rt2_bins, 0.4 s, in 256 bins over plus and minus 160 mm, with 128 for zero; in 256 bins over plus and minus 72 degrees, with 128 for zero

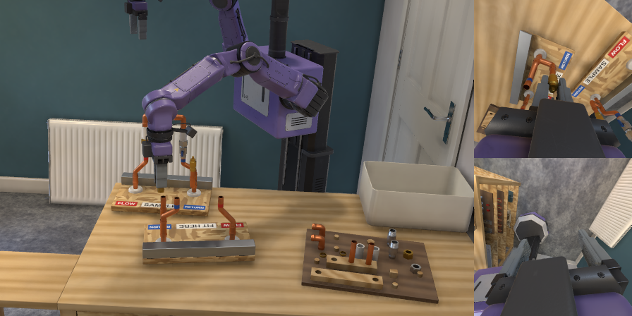R 421 -409 422, 0 0 -100, 0 -100 0, 94. L 624 373 192, 0 0 -100, -19 -98 0, 20. Base. Camera 1100 1671 878, -44 -80 -41, -89 46 4

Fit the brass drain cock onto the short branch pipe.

0 128 128 128 128 128 128 0 126 129 114 128 128 128 254 128 128 128
